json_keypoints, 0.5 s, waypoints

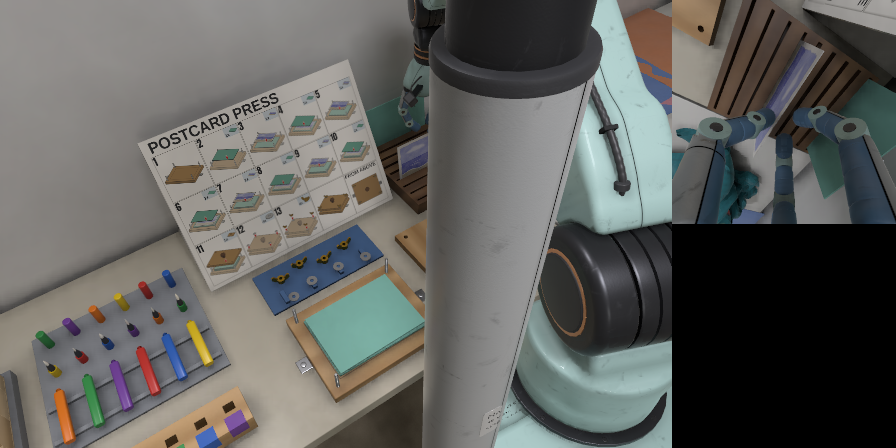R 555 -155 910, -1 0 -100, 99 11 -1, 21, tips 0 -18 147, 16 9 147, -16 9 147. Base. Camera -150 318 1559, 63 -22 -75, -42 -90 -8
{"arm": {"points": [556.3, -155.1, 1030.3, 534.7, -157.4, 910.5, 575.7, -152.7, 910.1], "thumb": [0.0, -18.4, 147.0], "index": [16.3, 9.3, 146.9], "middle": [-16.1, 9.5, 146.8]}, "base": [0.0, 0.0, 0.000]}

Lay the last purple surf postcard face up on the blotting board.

{"arm": {"points": [554.5, -155.4, 1017.1, 537.2, -157.4, 897.2, 570.2, -153.6, 897.0], "thumb": [0.0, -16.8, 146.8], "index": [14.6, 8.0, 146.7], "middle": [-14.6, 8.2, 146.7]}, "base": [0.1, 0.0, 0.000]}
